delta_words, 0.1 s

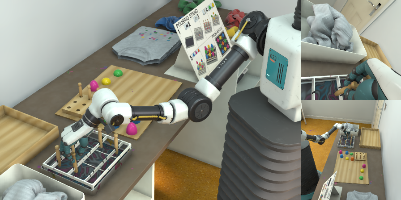R -247 938 1059, -10 100 1, -92 -9 -39, 2, tips 15 37 124, 24 54 125, 5 55 125, -10 43 56, -22 42 51. Base. Camera 1025, 0 56 83, 100 0 0

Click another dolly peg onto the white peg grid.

R right 1 down 2 tipaway 0 close 2t500508497i499497498m500494497r500500500l500500500 B500500500
